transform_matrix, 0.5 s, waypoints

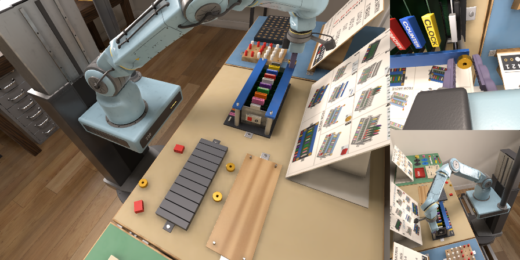R 580 325 111, 1 0 -100, -11 99 0, 31. Base. Camera 632 -383 567, -37 53 -76, 88 46 -11
matrix: -0.993 -0.115 0.005 0.580 -0.115 0.993 0.003 0.325 -0.005 0.002 -1.000 0.111; gripper: 0.031
base: 0.000 0.000 0.000

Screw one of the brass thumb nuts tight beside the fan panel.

matrix: -0.991 -0.131 0.005 0.581 -0.131 0.991 0.004 0.325 -0.006 0.003 -1.000 0.112; gripper: 0.000
base: 0.000 0.000 0.001
